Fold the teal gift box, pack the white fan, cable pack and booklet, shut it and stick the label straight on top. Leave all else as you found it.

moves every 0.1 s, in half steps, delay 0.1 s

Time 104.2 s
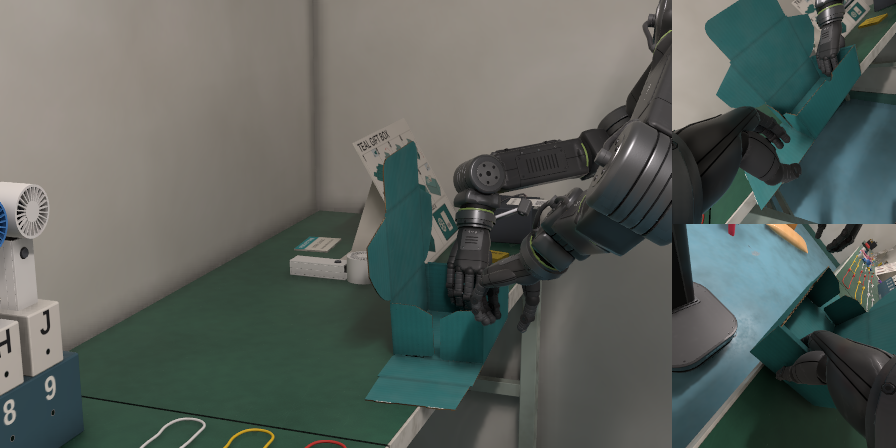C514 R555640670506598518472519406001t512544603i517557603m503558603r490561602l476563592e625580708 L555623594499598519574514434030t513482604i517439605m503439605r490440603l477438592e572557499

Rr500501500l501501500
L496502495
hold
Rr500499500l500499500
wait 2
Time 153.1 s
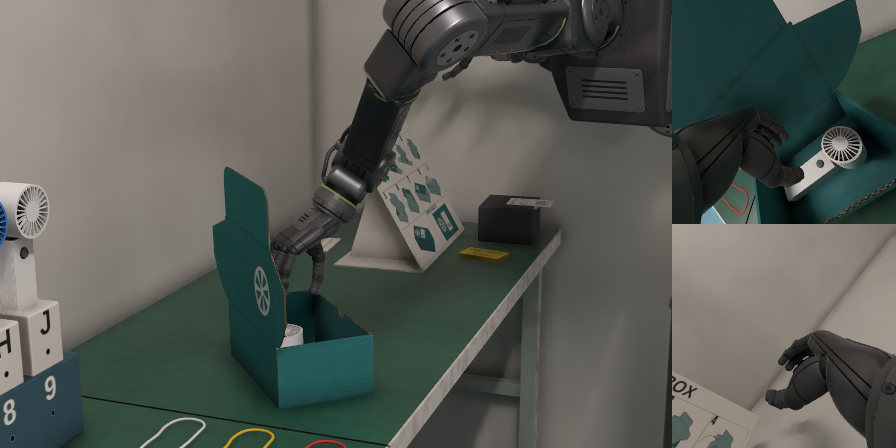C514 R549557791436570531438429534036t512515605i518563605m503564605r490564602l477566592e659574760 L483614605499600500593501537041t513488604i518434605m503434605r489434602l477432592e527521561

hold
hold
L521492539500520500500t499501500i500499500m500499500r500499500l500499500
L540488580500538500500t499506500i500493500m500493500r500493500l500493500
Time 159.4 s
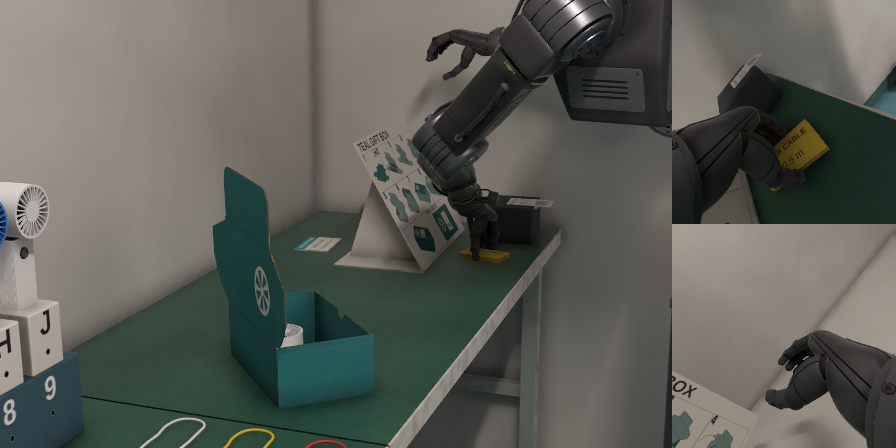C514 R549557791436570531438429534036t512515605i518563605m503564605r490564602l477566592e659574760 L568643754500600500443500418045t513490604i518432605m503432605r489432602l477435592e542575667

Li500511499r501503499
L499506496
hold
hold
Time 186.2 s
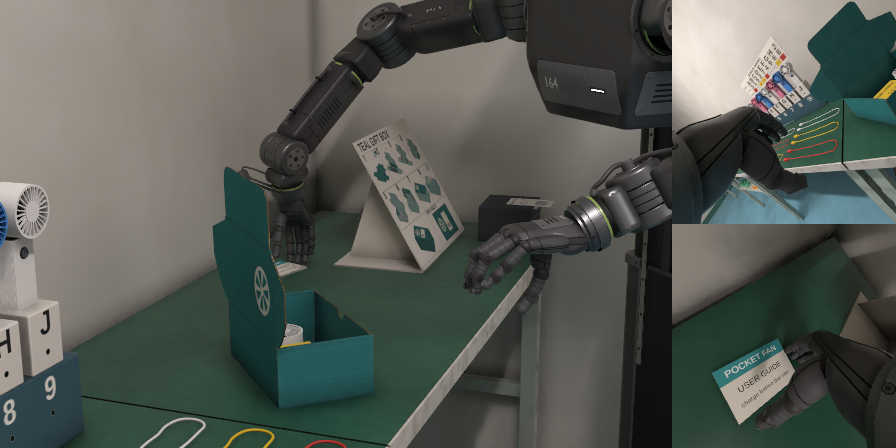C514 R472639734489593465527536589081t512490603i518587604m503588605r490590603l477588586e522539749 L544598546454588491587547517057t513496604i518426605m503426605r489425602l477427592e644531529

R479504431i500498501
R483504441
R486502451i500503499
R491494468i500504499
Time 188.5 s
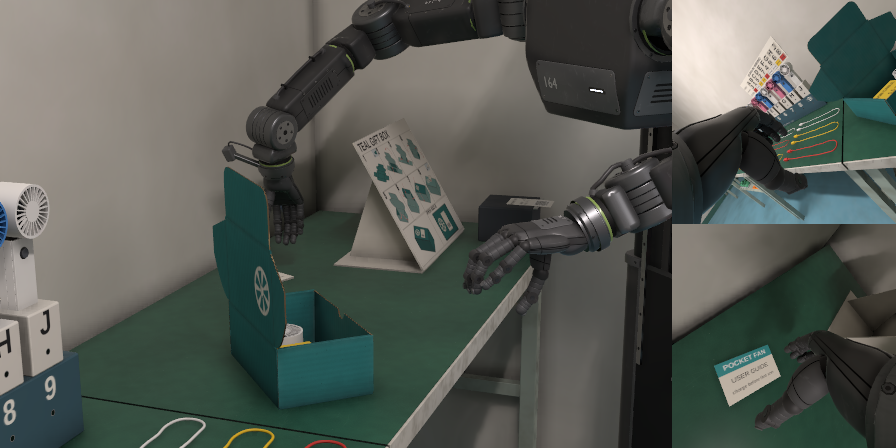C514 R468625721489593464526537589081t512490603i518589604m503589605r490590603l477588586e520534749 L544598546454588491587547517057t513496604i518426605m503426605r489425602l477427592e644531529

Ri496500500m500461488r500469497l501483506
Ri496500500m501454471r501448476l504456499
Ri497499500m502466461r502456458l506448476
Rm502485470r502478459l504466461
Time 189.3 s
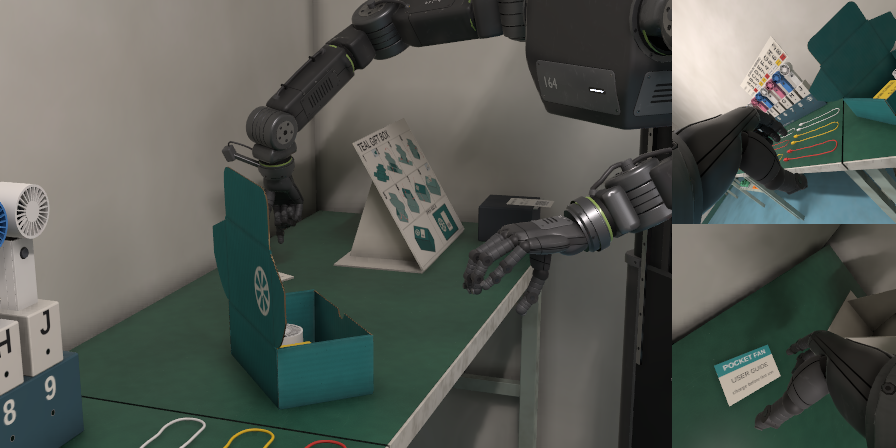C514 R468625721489593464526537589060t512490603i513589604m506537563r492533559l482532552e520534749 L544598546454588491587547517057t513496604i518426605m503426605r489425602l477427592e644531529

R501494498504490502500t501503501i500497501e495490496
R499488497510470502500
R494488498516454504500t500503501
R488496497522442505500
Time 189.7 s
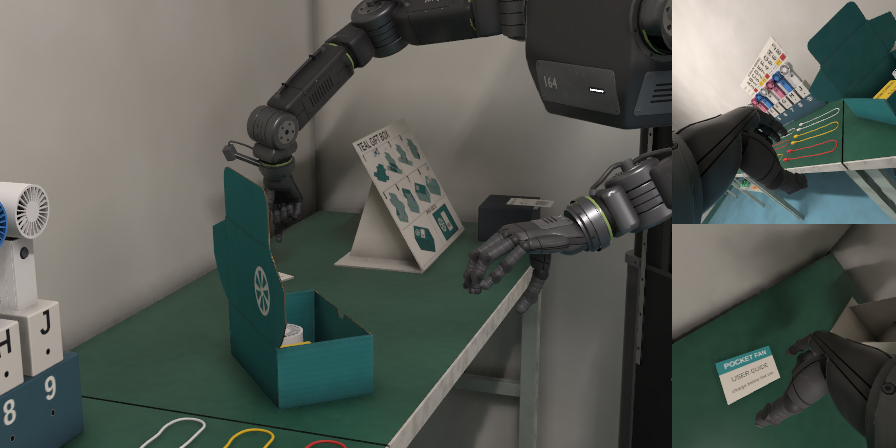C514 R468624720492594466518535592057t513492604i513586605m506537563r492534555l482533550e520533748 L544598546454588491587547517057t513496604i518426605m503426605r489425602l477427592e644531529

R484504496524438505500
R483510495524438505500
R482514492524436505500
R482516492523436507500
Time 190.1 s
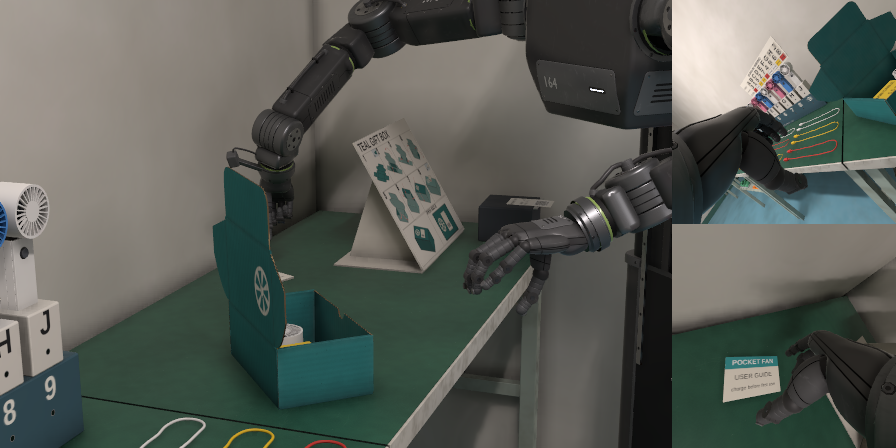C514 R465625720499597476486523596055t512493604i513586605m506537563r492534555l482533550e518533747 L544598546454588491587547517057t513496604i518426605m503426605r489425602l477427592e644531529

R483518493523436507500
R485518494523436507500e487504484
R489520495524438505500
R493522495523438507500e495512491
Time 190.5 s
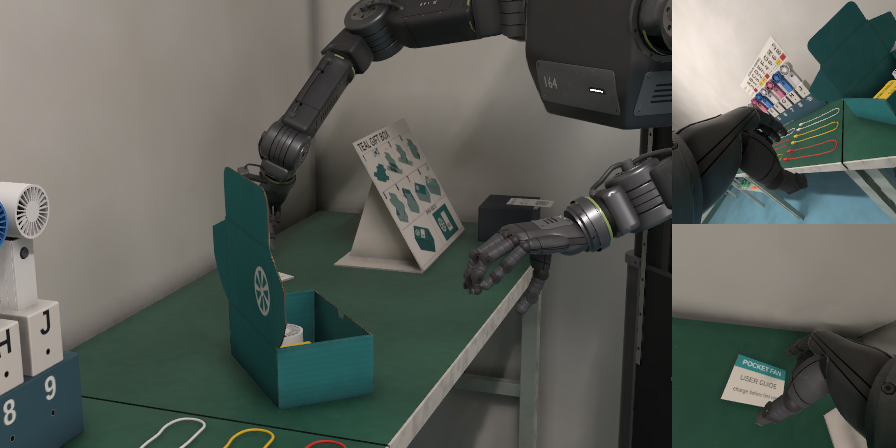C514 R463628719502599489452510587055t512493604i513586605m506537563r492534555l482533550e517535744 L544598546454588491587547517057t513496604i518426605m503426605r489425602l477427592e644531529

R497520497519448506500e503518499
R501514498514466503500e506516502
hold
hold
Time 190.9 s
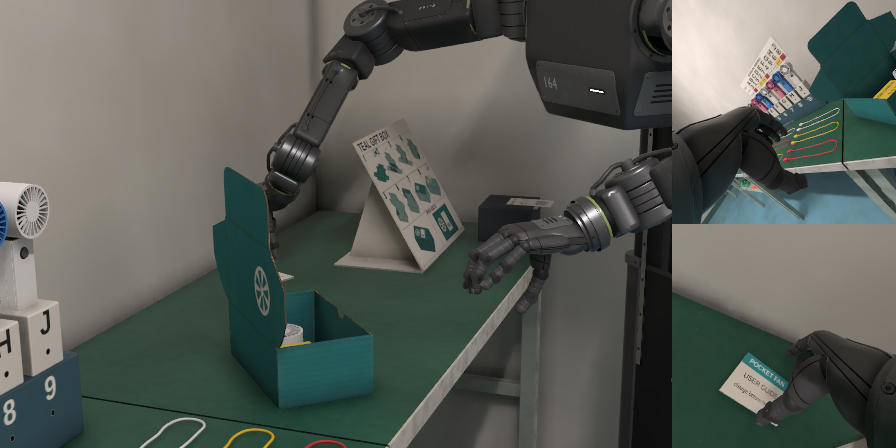C514 R462631719500600500431501572055t512493604i513586605m506536563r492534555l482533550e517536744 L544598546454588491587547517057t513496604i518426605m503426605r489425602l477427592e644531529

hold
hold
R502522501
R504544500498500499500
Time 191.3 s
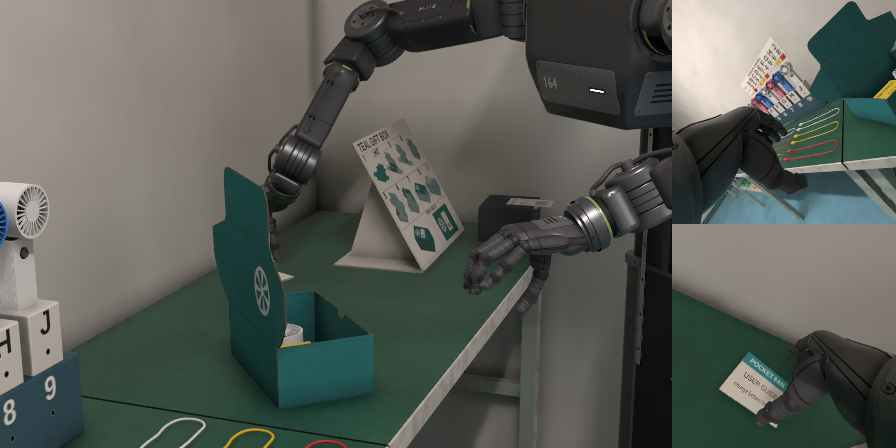C514 R462631719500600501430500571055t512493604i513586605m506537563r492534555l482533550e517537744 L544598546454588491587547517057t513496604i518426605m503426605r489425602l477427592e644531529

R504554500
R504552502
R502544501
R502536501
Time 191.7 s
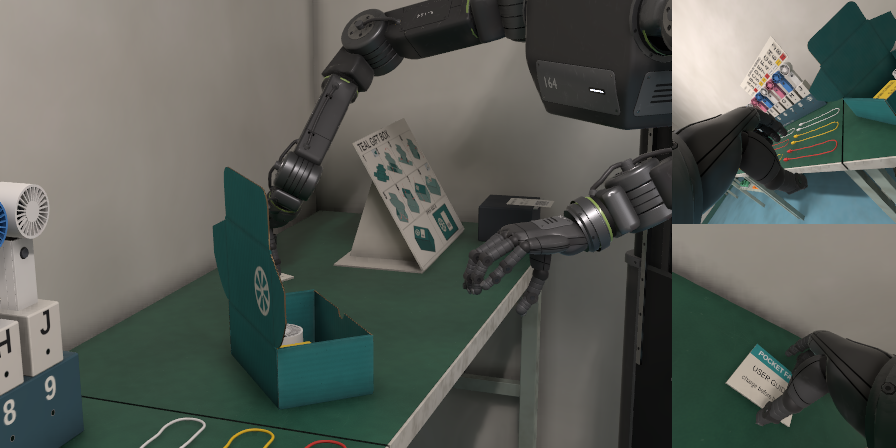C514 R462640719501600500430501571055t512493604i513586605m506537563r492534555l482533550e516541741 L544598546454588491587547517057t513496604i518426605m503426605r489425602l477427592e644531529

R502524501
hold
hold
hold
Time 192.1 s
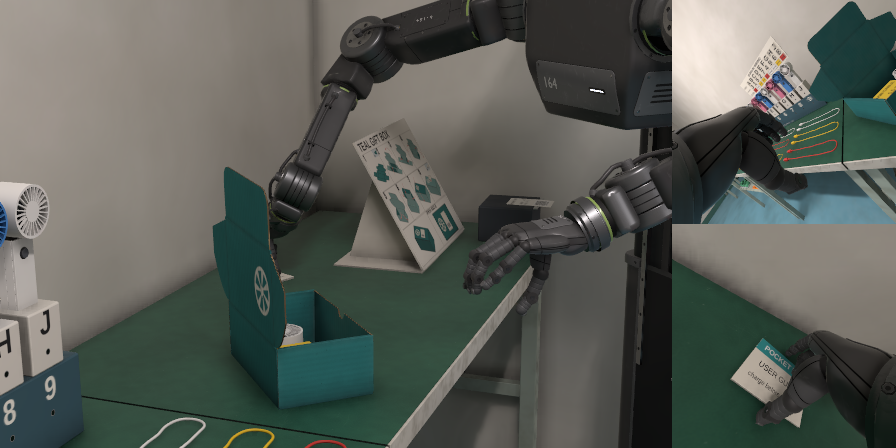C514 R462644719501600500430501571055t512493604i513586605m506536563r492534555l482533550e515544739 L544598546454588491587547517057t513496604i518426605m503426605r489425602l477427592e644531529

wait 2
R502500501
Ri499499500
hold
R501500503
Ri500499500
hold
R502500501i500498500
Ri500497501
Rt500504501i500495502
R502502501t500507498i500491496
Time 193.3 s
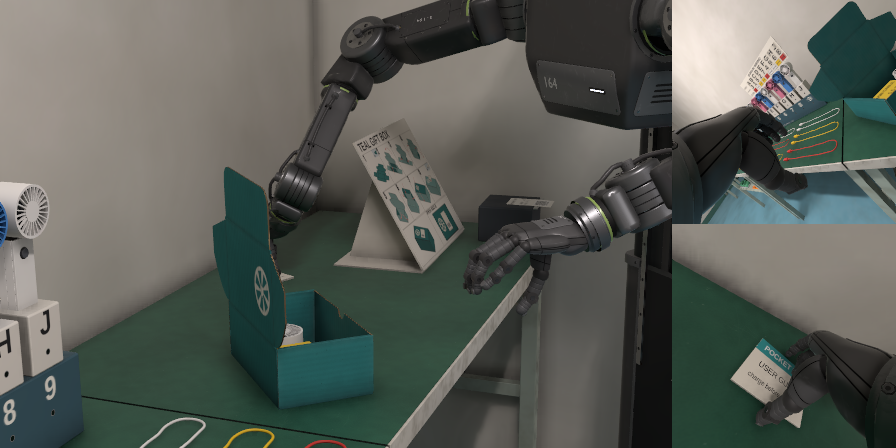C514 R462644719501600500430501571055t512493604i512585605m506537563r492534555l482533550e515544738 L544598546454588491587547517057t513496604i518426605m503426605r489425602l477427592e644531529

R502506501t500507497i500493497
R502508501t500506495i500493495
R502508501t500506495i500496494
R502510501t500506497i500496498
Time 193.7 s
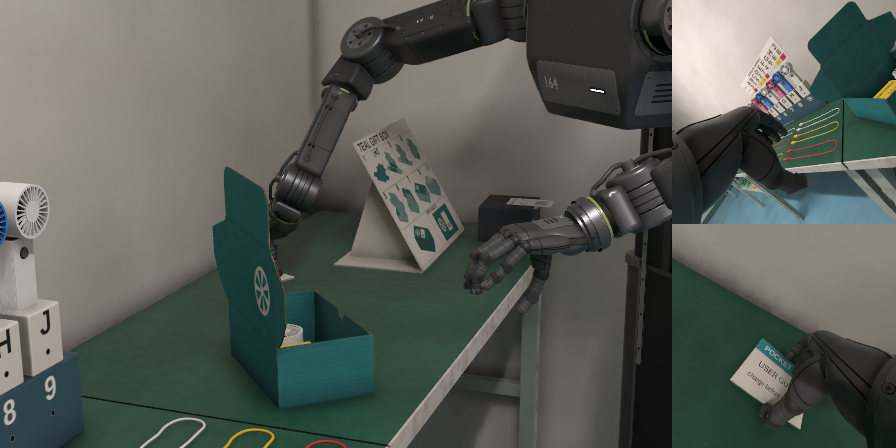C514 R462644719501600500430501571045t512500600i512578601m506537563r492534555l482533550e515544738 L544598546454588491587547517057t513496604i518426605m503426605r489425602l477427592e644531529

Rt501507502i501493503m500500499r500500499l501500499
R501506503m500500498r500500498l501500498
Rt501508499i501491499m500500497
Rr500500498l500500498
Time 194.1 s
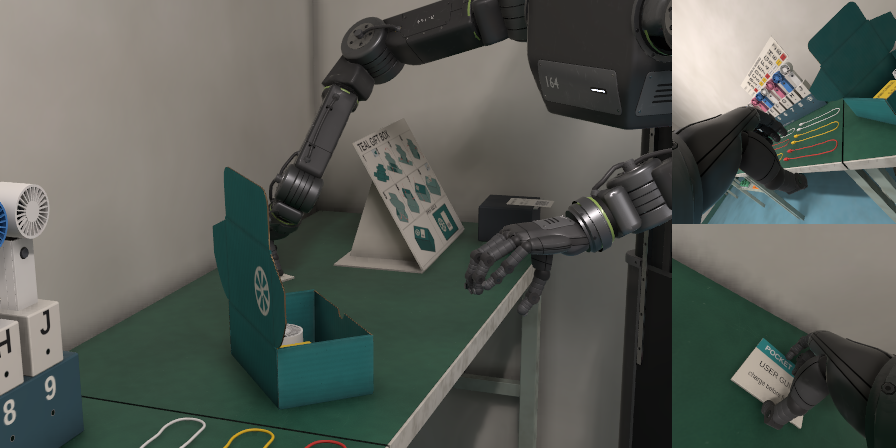C514 R462644719500600500430500571042t512502600i512577601m506537561r492534554l482533549e515545738 L544598546454588491587547517057t513496604i518426605m503426605r489425602l477427592e644531529

hold
hold
Rt501507499i501492499m500500499r500501499l500500499
hold
Rt500508499i501490499m500500498r500501499
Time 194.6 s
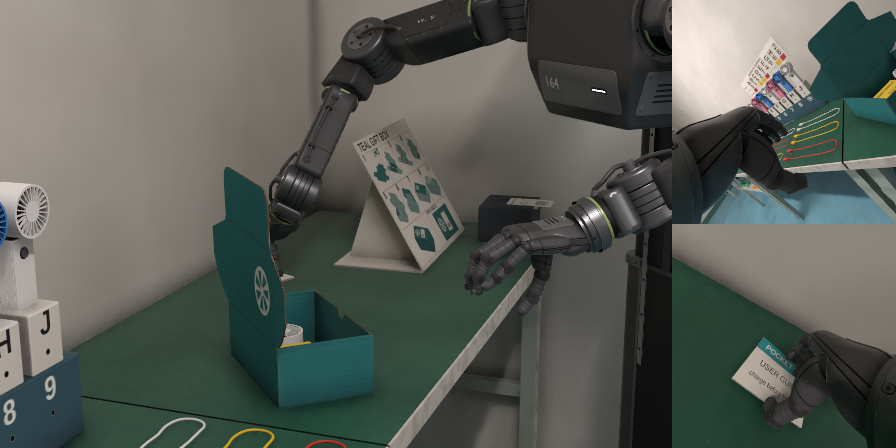C514 R462644719501600500430501571039t513505598i512575598m506537559r492534552l482533547e515545738 L544599546454588491587547517057t513496604i518426605m503426605r489425602l477427592e644531529

R501506503t500510499i501489499r500500499l500501499
R501496503t501511499m500500498r500500498l500501498
R501482503t501512499i501488499m500500498e500484506
R501458503t501513499i501487499m500500498r500500498l500501498e505472519
R507434494499498502500m500500498r500501498e509462530
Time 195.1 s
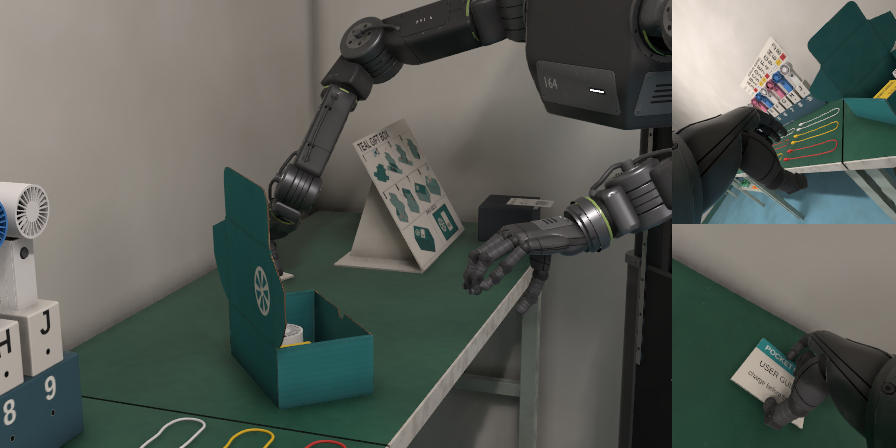C514 R462643719501600500430501571039t513504598i513575598m506537556r492535550l482534545e515544738 L544599546454588491587547517057t513496604i518426605m503426605r489425602l477427592e644531529

R523428464499486502500t500512499i501488499m500500498l500501498e508462527
R540432428500474500500t500511499i501489499r500501498e505466519
R555444399500464500500m500501498e497476503
R560454382500460500500t500510499
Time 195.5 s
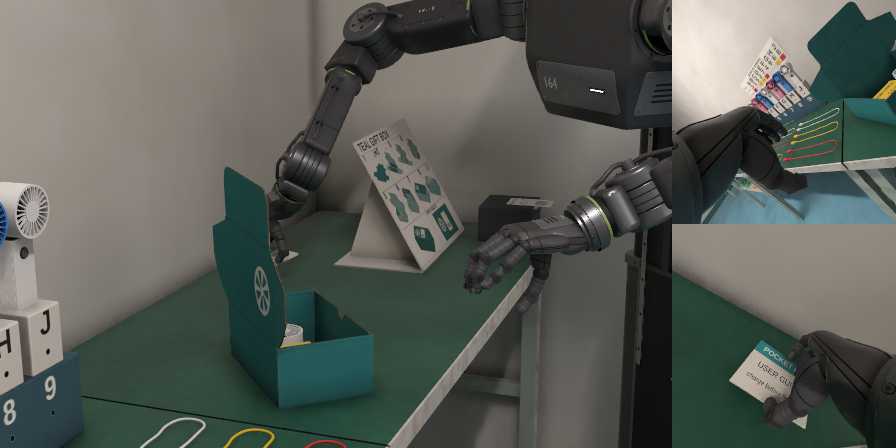C514 R465633713500600500424500565039t513504598i513575598m506537554r492536548l482535543e516538743 L544598546454588491587547517057t513496604i518426605m503426605r489425602l477427592e644531529

R557458372500458500500i501490499
R550460367500458500500
R540460365498458499500e469496450
R532460364498458499500e464494440
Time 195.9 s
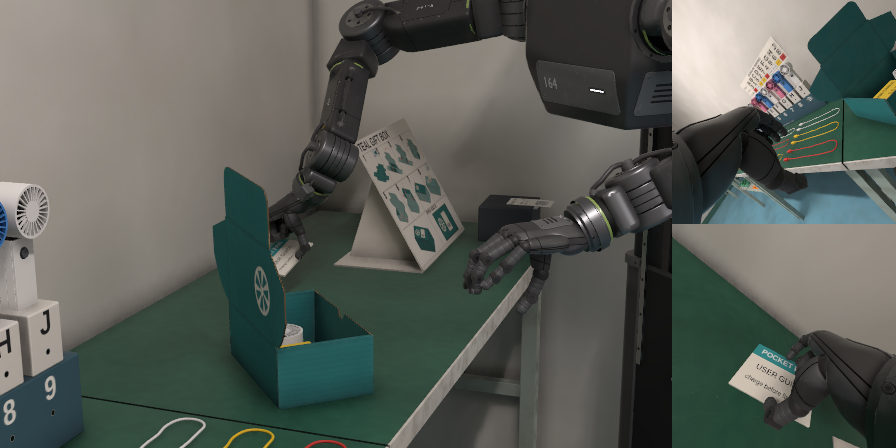C514 R474626693500600500411500546039t513505597i513575598m506538553r492536547l482535543e514536740 L544598546454588491587547517057t513496604i518426605m503426605r489425602l477427592e644531529

R526460364500458500500e461488432
R520460361500460500500
R515462359500460500500
R511466357498460499500
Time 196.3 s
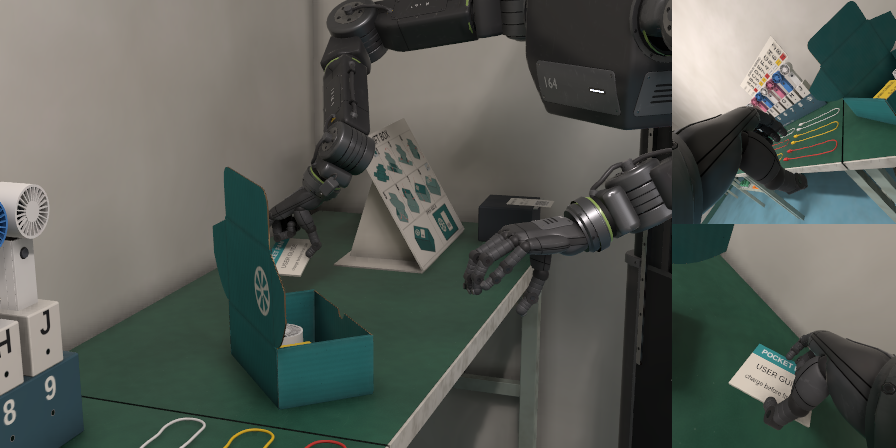C514 R478620671500600500403500525039t513505597i513575598m506538553r492536547l482535543e508535730 L544599546454588491587547517057t513496604i518426605m503426605r489425602l477427592e644531529

R511472357498458499500e470494405
R511478357498458499500e474496401
R511484357500458500500e478496396
R509488357500458500500e485502394
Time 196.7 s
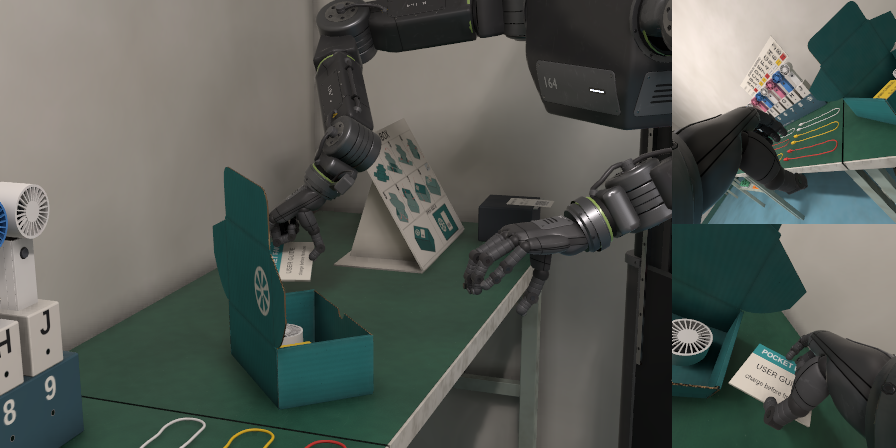C514 R480616648500600500400500503039t513505597i513575598m506538553r492536547l482535543e503535715 L544598546454588491587547517057t513496604i518426605m503426605r489425602l477427592e644531529

R507492356499460502500e491504390
R507496356497460501500e498508395
R509506357497458501500e505514394
R508510365497460501500e511516401
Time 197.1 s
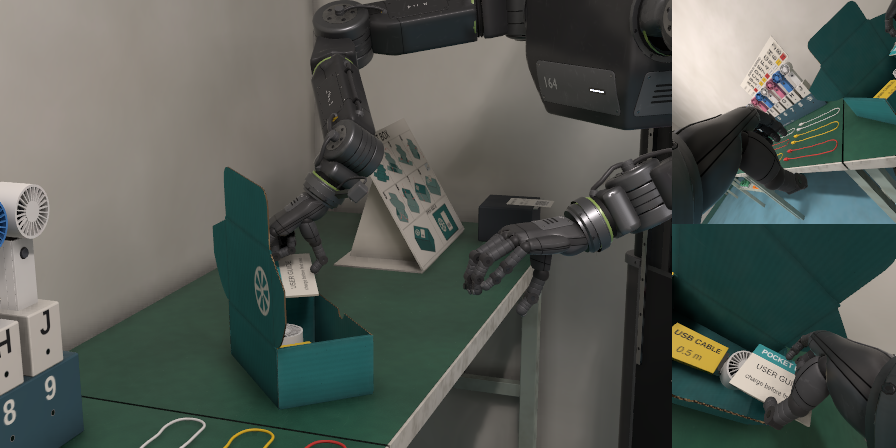C514 R481615624500600501402500481039t513505597i513575598m506538553r492536547l482535543e502535698 L544599546454588491587547517057t513496604i518426605m503426605r489425602l477427592e644531529

R505510403497470501500
R505506446
hold
hold
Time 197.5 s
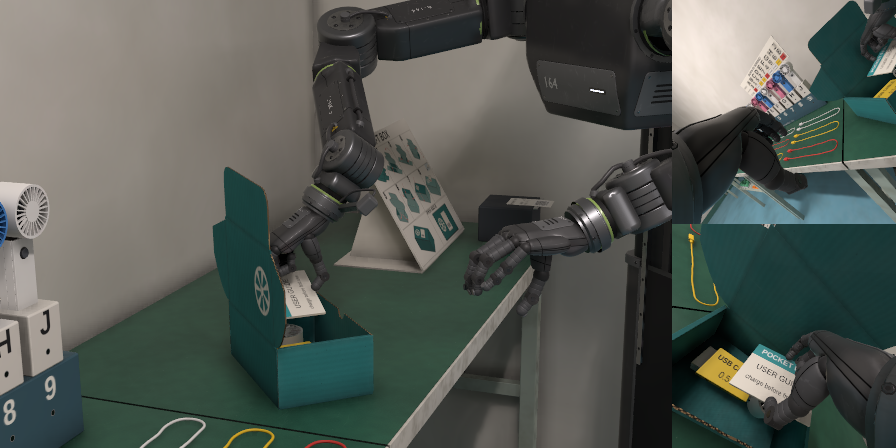C514 R482617609500600500406500466039t513505597i513575598m506538553r492536547l482535543e503537685 L544599546454588491587547517057t513496604i518426605m503426605r489425602l477427592e644531529

R499498502
hold
R499502502
R500522500500498500500
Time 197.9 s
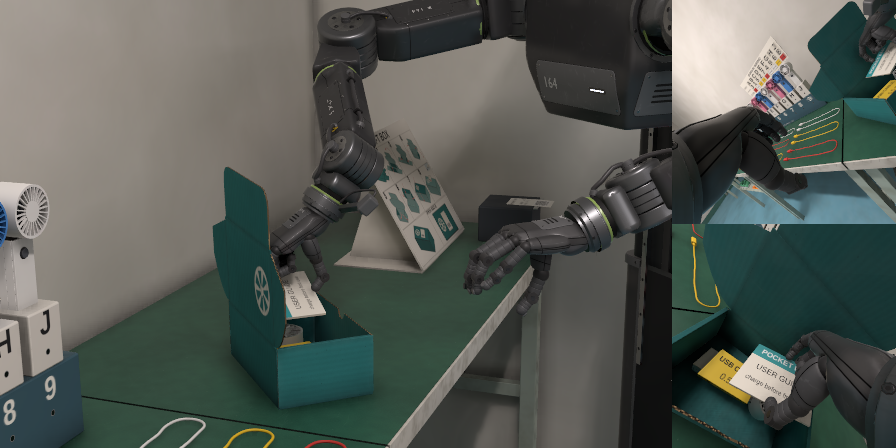C514 R482617609500600500406500465039t513505597i513575598m506538553r492536547l482535543e503537685 L544598546454588491587547517057t513496604i518426605m503426605r489425602l477427592e644531529

R500544500500496500500
R499562502
R501566503
R501550503e511530485
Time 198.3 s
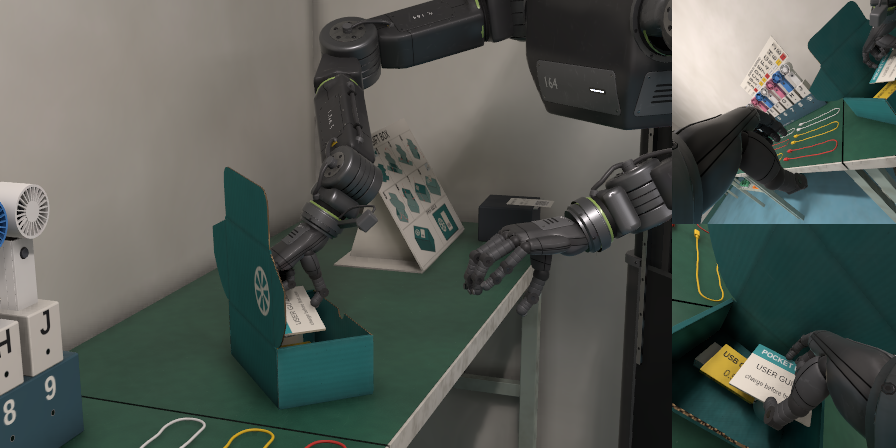C514 R481624608500600500407500464039t513505597i513575598m506538553r492536547l482535543e504541684 L544599546454588491587547517057t513496604i518426605m503426605r489425602l477427592e644531529

hold
hold
hold
hold
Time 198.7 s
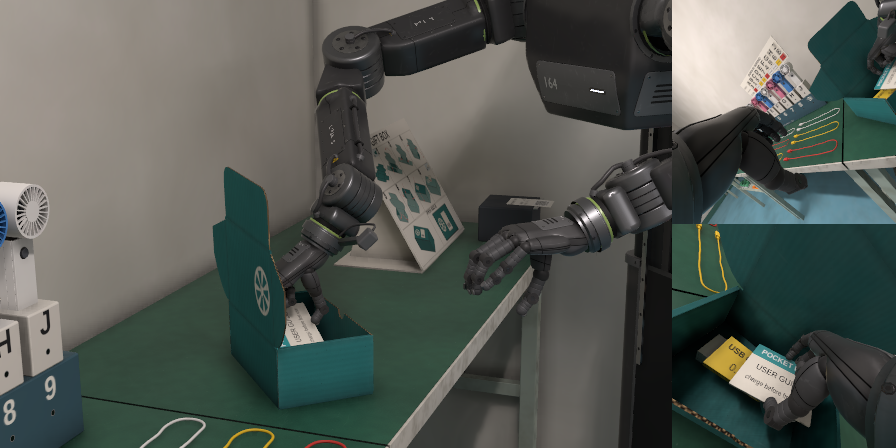C514 R481629608500600500407500463039t513505597i513575598m506538553r492536547l482535543e505545682 L544599546454588491587547517057t513496604i518426605m503426605r489425602l477427592e644531529

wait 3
Rt501509500
hold
hold
R501500503
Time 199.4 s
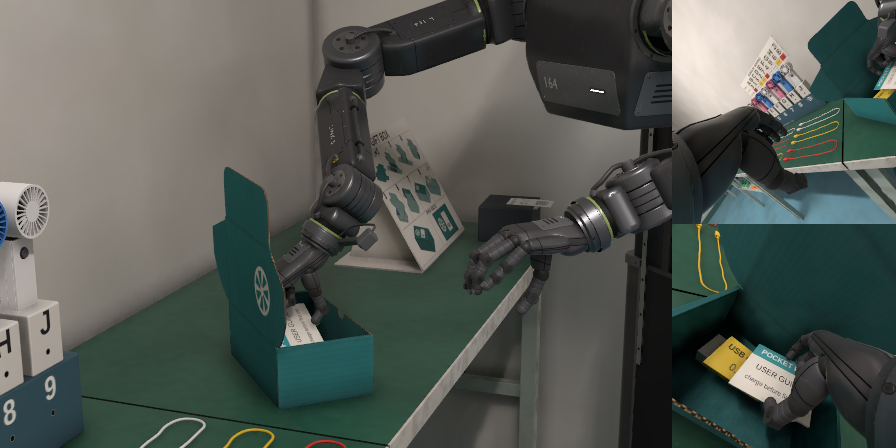C514 R481629608500600500407500463039t513504598i513574598m506538553r492536547l482535543e505545682 L544599546454588491587547517057t513496604i518426605m503426605r489425602l477427592e644531529

R501504503
R501508503
R501510503
R501512503
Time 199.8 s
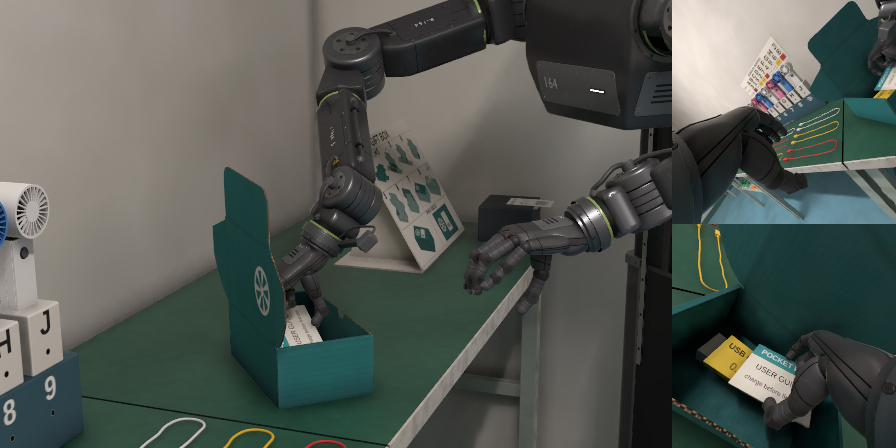C514 R481630609500600500407500463039t513504598i513574598m506538553r492536547l482535543e506545682 L544599546454588491587547517057t513496604i518426605m503426605r489425602l477427592e644531529

R503512503
R503512503
R501512503
R501512503
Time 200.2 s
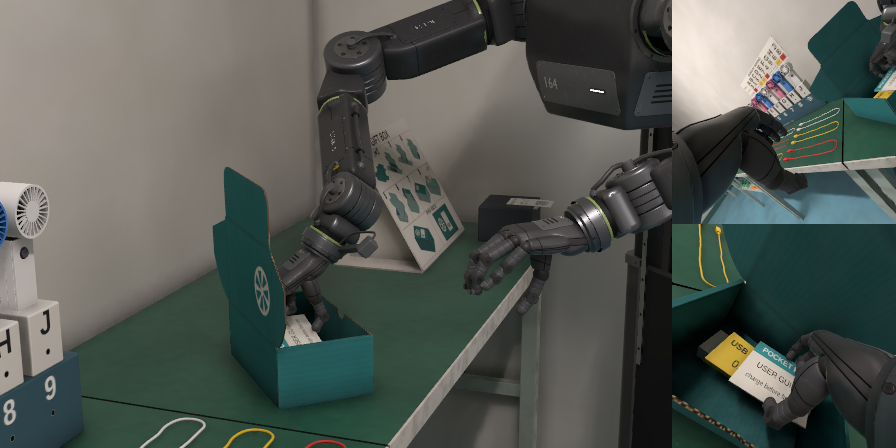C514 R482632609500600500407500463039t513504598i513574598m506538553r492536547l482535543e506546682 L544599546454588491587547517057t513496604i518426605m503426605r489425602l477427592e644531529

R501512503
R501512503
R501498503
hold
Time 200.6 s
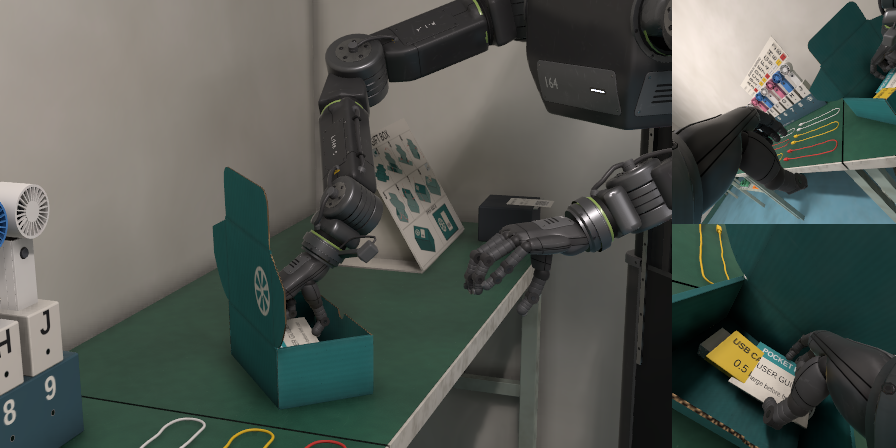C514 R482633608500600500407500463039t513504598i513574598m506538553r492536547l482535543e507548681 L544598546454588491587547517057t513496604i518426605m503426605r489425602l477427592e644531529

hold
hold
hold
hold
Rt500507500i500494500
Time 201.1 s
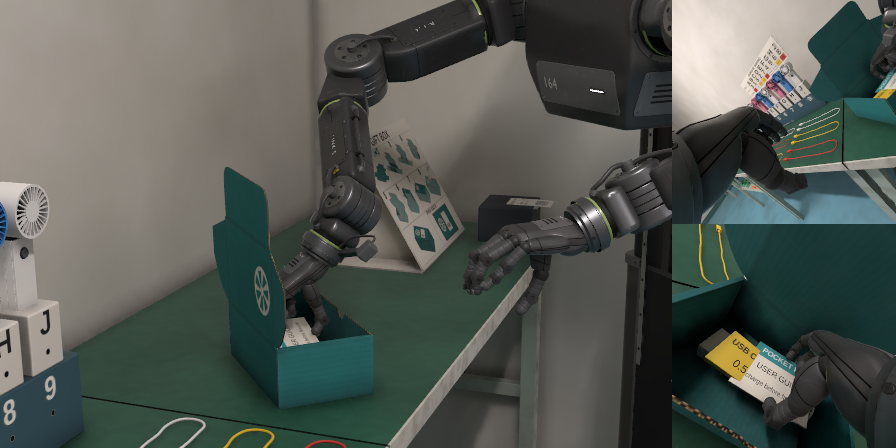C514 R481633609500600500407500463039t514504598i513574598m506538553r492536547l482535543e507548682 L544599546454588491587547517057t513496604i518426605m503426605r489425602l477427592e644531529

Rt500501500i500499500
Rt500499501i500501501
Rt500498502i500502502
Rt500498503i500503503
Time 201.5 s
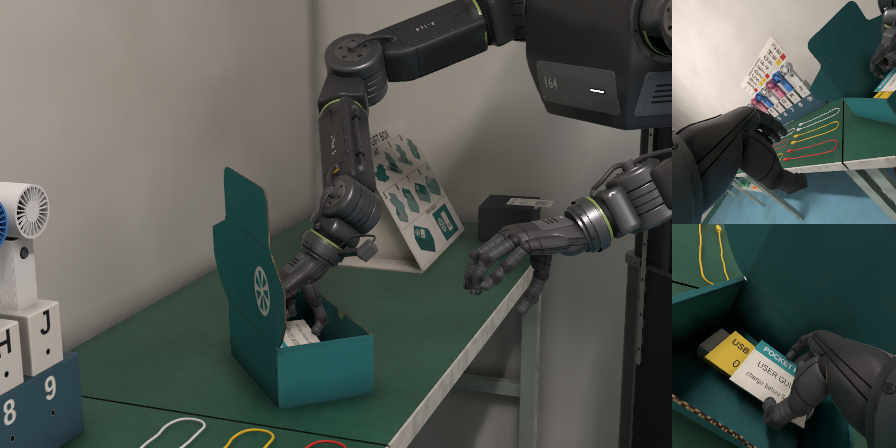C514 R481633609500600500407500463039t513504598i513575598m506538553r492536547l482535543e507547681 L544599546454588491587547517057t513496604i518426605m503426605r489425602l477427592e644531529

Rt500497504i500503504
Rt500493505i500507506m500499502r500500501l500500501
Rm500500505r500499504l501498504
Rm500500505r500499503l500499503
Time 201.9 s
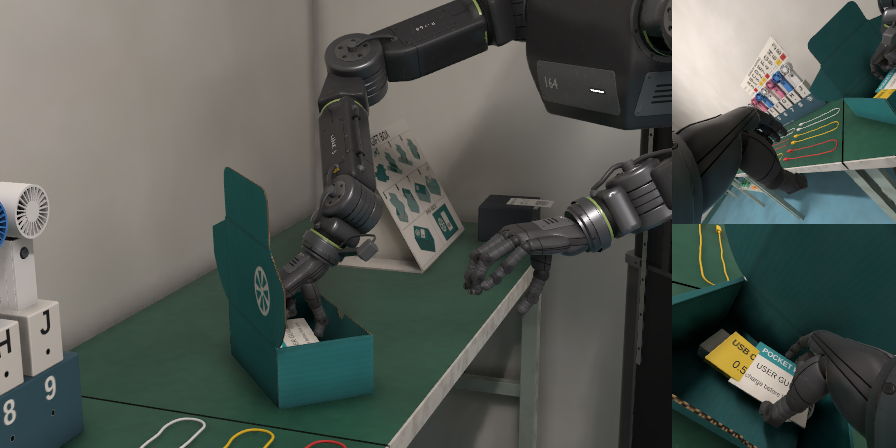C514 R481633609500600500407500463048t514499603i512581604m506537553r492536547l482535543e506547681 L544599546454588491587547517057t513496604i518426605m503426605r489425602l477427592e644531529

Rt499499500m500500505r500499505l500498504
Rm500500504r500499504l500499503
Rm500499504r500499504
hold
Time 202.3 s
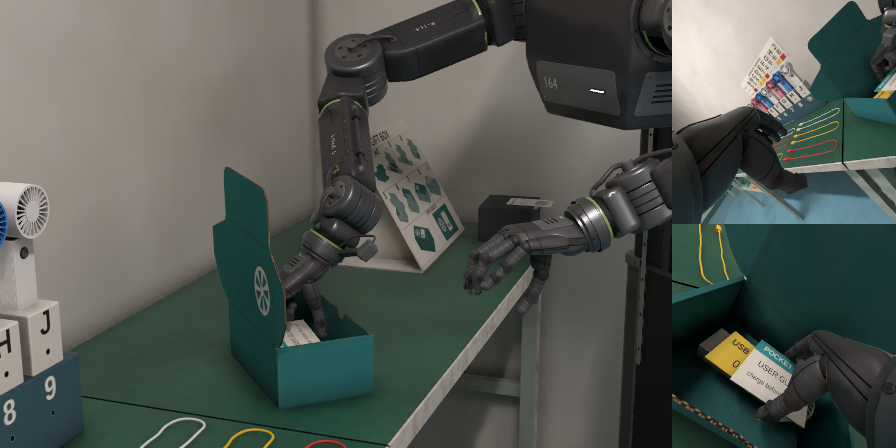C514 R481633609500600500407500463051t513496605i513582606m506537560r492534553l482533548e507548681 L544599546454588491587547517057t513496604i518426605m503426605r489425602l477427592e644531529

Rl500500501
R501492503
R501472503
R501444503
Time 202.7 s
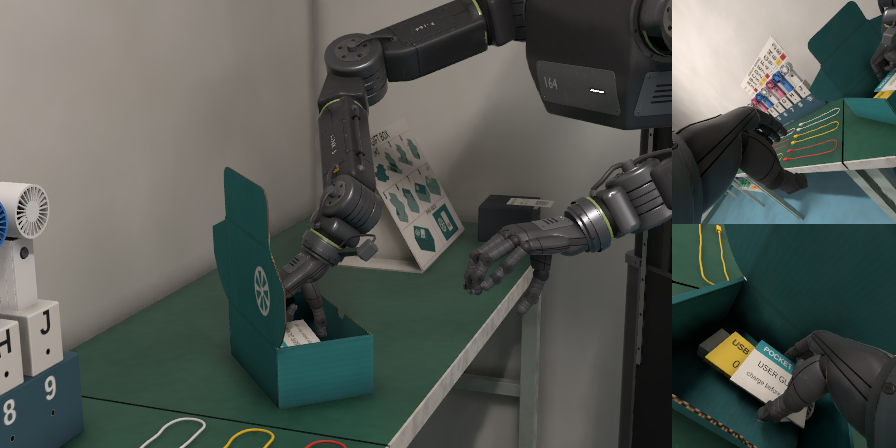C514 R481632609500600500407500463051t512495604i513582606m506536562r492534555l482533549e506547682 L544599546454588491587547517057t513496604i518426605m503426605r489425602l477427592e644531529

R504414502e482446517
R505404504e482438518
R505426504
hold
